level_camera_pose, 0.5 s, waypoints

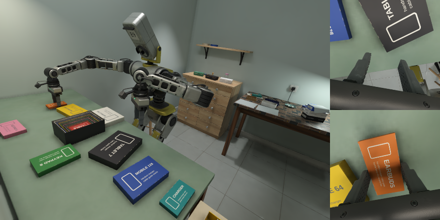R -701 496 1022, 1 100 0, -78 0 63, 58. L -84 364 665, 0 100 0, -46 0 89, 52. Base. Camera 526, 5 41 91, 99 -11 0
R325624505501600500422500563058 L479591416500600500454500589052 B500500500

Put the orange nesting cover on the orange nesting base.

R330601500501600500422500563055
